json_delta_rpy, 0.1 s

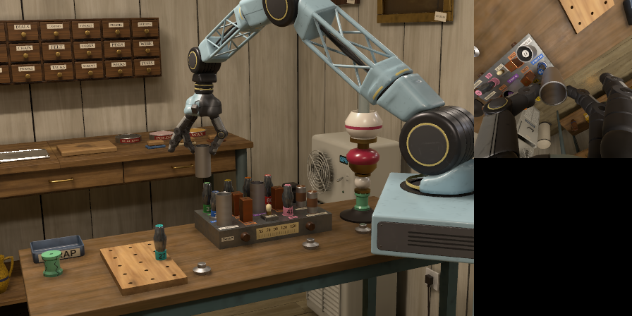R 786 -416 295, 6 0 -100, 100 4 6, 42, tips 0 -34 175, 30 95 176, 0 32 177, -30 108 170. Base. Camera 44 1346 669, 33 -92 -21, -94 -33 -3

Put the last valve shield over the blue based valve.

{"arm": {"position": {"x": -7.7, "y": -3.1, "z": -17.5}, "rotation": {"roll": 0.1, "pitch": 0.1, "yaw": -0.3}, "grip": 0.18}}
